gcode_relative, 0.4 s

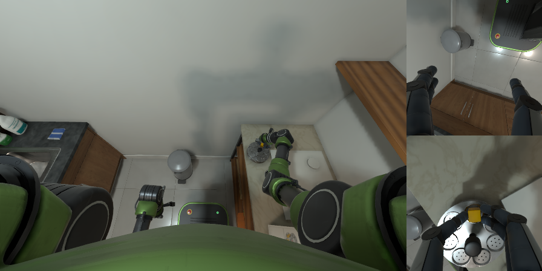R 569 -410 889, 17 -14 -97, -41 -91 6, 20, tips 0 -19 146, 12 19 147, -12 18 147. L 173 231 953, 27 9 -96, -96 -6 -28, 126, tips 0 75 145, 12 -74 147, -12 -74 147. Base. Camera 98 1 1821, 50 1 -87, 3 -100 0

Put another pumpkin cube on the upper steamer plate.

T1 G91 G1 X-3.7 Y-6.3 Z35.0 A0.0 B0.0 C1.5 S29.6
T1 M100 (thumb) 0.0 -4.0 0.2
T1 M100 (index) 0.0 3.0 0.2
T1 M100 (middle) 0.0 2.7 0.2
